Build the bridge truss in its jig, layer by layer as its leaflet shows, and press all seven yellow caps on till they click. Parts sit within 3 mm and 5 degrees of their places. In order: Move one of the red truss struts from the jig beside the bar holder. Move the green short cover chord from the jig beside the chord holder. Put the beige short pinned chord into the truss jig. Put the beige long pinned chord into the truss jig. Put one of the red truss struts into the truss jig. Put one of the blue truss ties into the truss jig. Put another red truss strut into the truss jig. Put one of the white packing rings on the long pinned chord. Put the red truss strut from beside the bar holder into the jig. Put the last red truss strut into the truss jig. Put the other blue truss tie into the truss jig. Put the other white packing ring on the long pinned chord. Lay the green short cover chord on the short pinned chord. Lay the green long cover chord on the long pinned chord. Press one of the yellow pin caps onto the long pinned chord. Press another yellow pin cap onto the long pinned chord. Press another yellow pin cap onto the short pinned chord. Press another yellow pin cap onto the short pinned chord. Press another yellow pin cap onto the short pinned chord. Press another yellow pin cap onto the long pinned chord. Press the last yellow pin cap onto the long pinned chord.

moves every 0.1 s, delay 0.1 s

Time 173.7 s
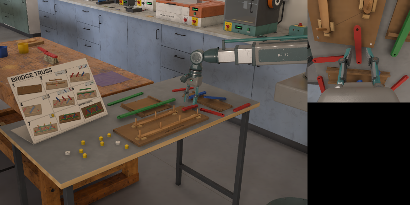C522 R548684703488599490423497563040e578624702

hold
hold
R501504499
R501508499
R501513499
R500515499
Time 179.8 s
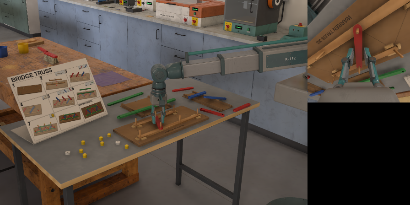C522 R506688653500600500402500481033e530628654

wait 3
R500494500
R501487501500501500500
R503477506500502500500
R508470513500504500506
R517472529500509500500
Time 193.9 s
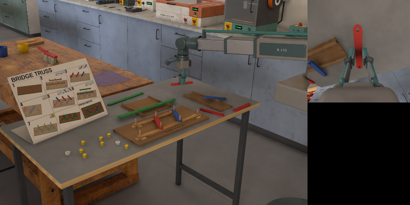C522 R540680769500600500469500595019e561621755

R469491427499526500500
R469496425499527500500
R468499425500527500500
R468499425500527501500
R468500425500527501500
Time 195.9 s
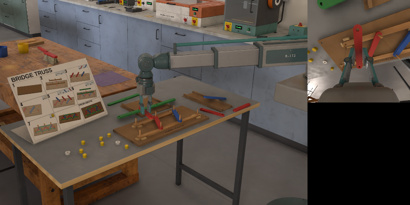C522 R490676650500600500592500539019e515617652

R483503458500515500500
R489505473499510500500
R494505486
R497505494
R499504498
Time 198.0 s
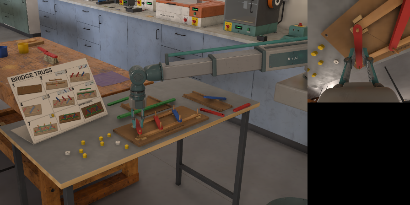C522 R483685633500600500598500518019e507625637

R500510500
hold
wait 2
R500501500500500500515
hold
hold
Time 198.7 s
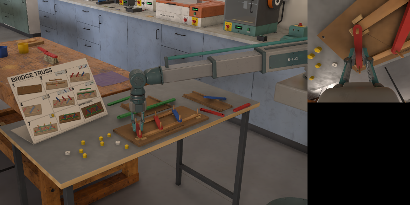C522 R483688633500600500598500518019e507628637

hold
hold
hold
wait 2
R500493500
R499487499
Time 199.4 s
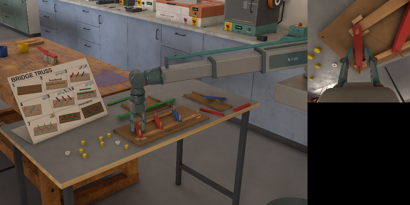C522 R483688633500600500598500518034e507628637

R495483495
R488484488500500500506
R473489472
R459495457
R452501450
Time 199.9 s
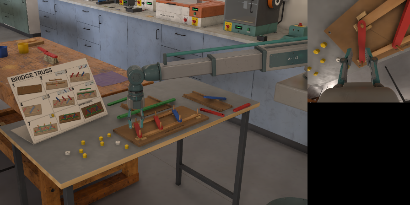C522 R479683630500600500598500518039e504624634

R454505451
R465509463
R477511475
R488510487
R494508494
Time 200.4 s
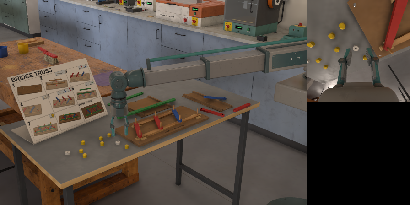C522 R463685613501600500598499518040e487625619

hold
hold
hold
hold
R501504500
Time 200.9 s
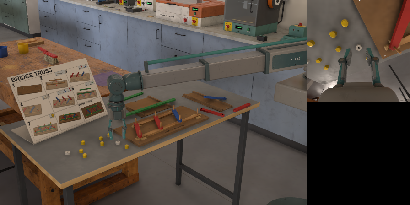C522 R462687612500600500598500518040e486627618

R501508500
R501513500
R500516500
R500514500
R500510500500500500460
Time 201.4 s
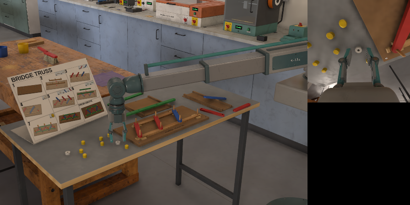C522 R462691612500600500598500518040e486630618

R500506500
hold
hold
hold
hold
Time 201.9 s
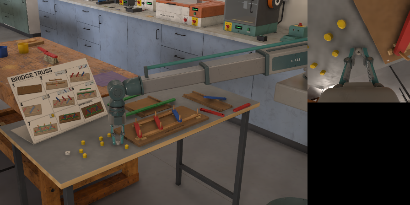C522 R462693612500600500598500518018e486633618

hold
R500495500
R501487501
R505475503500499500500
R511466508500497500500
R526461518500494500500
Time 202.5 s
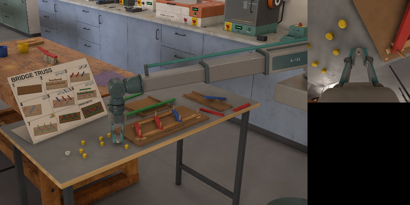C522 R463690612500600500598500519018e487630618

R540462529500491500500
R553471538500489500500
R560481543500487500500
R563491544500486500500
R564496545500486500500
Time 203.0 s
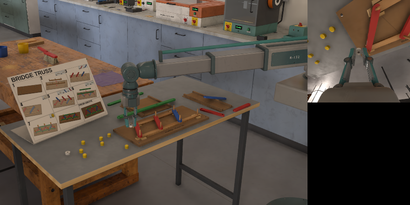C522 R478677623500600499595500530018e502618628

R564499546501486500500
R564500546501486500500
R564500545501486500500
R564500545500486499500
R564500545500486499500
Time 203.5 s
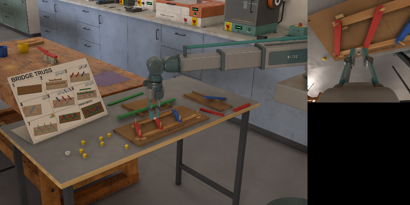C522 R503676641499600500588501548018e529617645

R564500546500486499500
R565500546500486500500
R565500546501486500500
R565500546501486500500
R563500544501487500500
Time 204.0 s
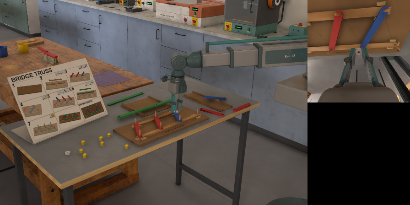C522 R529676660500600499576501564018e554617661

R557501540500488499500
R549501534500490499500
R536503525500492499500
R523505516501495500500
R512506509501497500500
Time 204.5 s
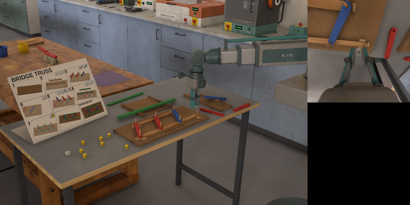C522 R551676675500600499565501576018e576617674

R505506504
hold
R501503500
hold
R500501500
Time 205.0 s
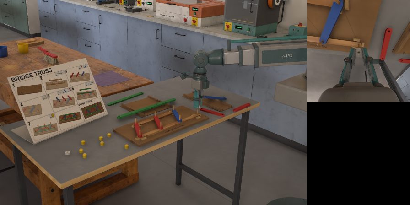C522 R554678677500600500563500578018e579618675

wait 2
R500501500
R500503500
R500504499
R500505499
R500506499
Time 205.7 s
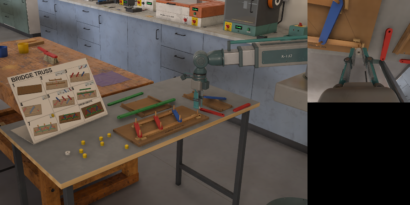C522 R554679677500600500563500578018e579619675

R500508500
R500511500
R500515500
R500518500
R500519500
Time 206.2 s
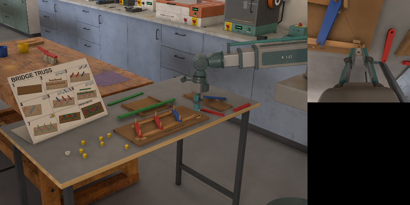C522 R554682677500600500563500578018e579622675

R500514500
R500510500
hold
hold
hold
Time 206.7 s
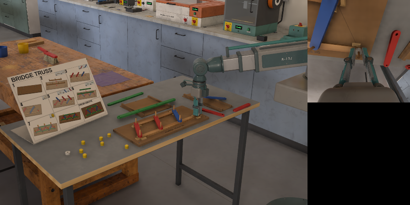C522 R554688677500600500563500578018e578627675

R500501500500500500515
hold
hold
hold
hold
hold
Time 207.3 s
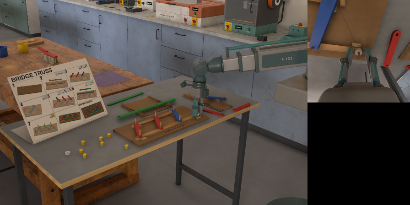C522 R554688677500600500563500578033e578627675

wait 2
R500494500
R500486500
R500476500
R501470501500500500507
R505473504
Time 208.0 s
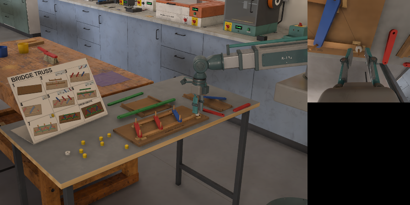C522 R554683677500600500563500578033e579624675

R512480510
R526490522500499500500
R540499534500498500500
R547509540500498500500
R546516538500498500500
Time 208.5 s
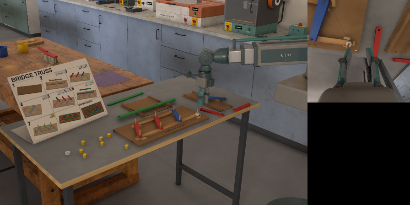C522 R563677685500600500562500578040e585618680

R536518529500498500500
R524518519
R513516510
R505514505
R502511502
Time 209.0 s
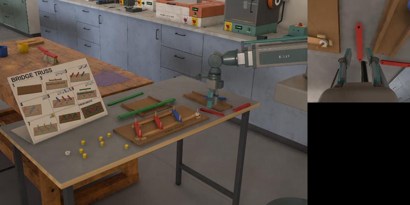C522 R574684694500600499561501580040e598623688

R500508501
hold
hold
hold
hold
R501504499
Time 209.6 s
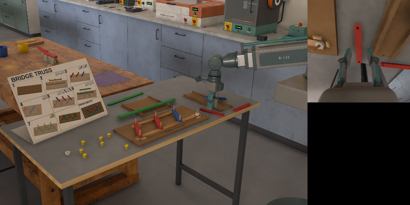C522 R574687694500600500561500580040e598625689

R501508499
R501513499
R500516500
R500514500
R500510500500500500460
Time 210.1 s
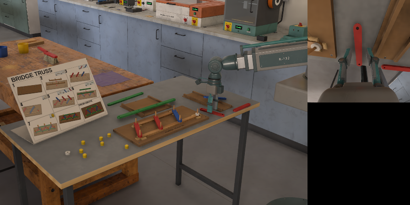C522 R575691694500600500561500580040e598628689

R500506500
hold
hold
hold
hold
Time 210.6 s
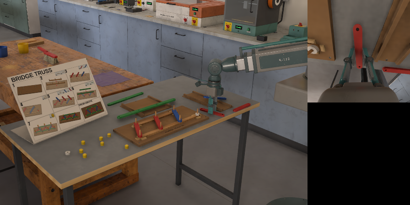C522 R575693694500600500561500580019e598630689

hold
hold
R500494500
R499487499
R495475497500499500500
R488467493500498500500
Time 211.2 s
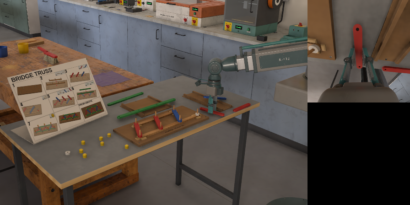C522 R574691694500600500561500580019e598629689

R471462484500495500500
R455463475500493500500
R440472467500490500500
R432482462500489500500
R428491460500489500500
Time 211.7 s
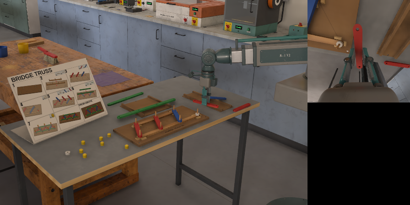C522 R563678688500600500555500584019e587618683

R427496459499489500500
R427498459499489500500
R428499460499489500500
R435500464500490500500
R445501469500491501500
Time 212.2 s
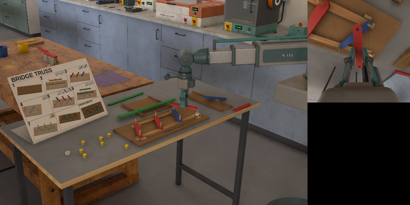C522 R534676672501600500541500591019e558617671

R460503477500493501500
R474505485
R486506492
R494505496
R498504499
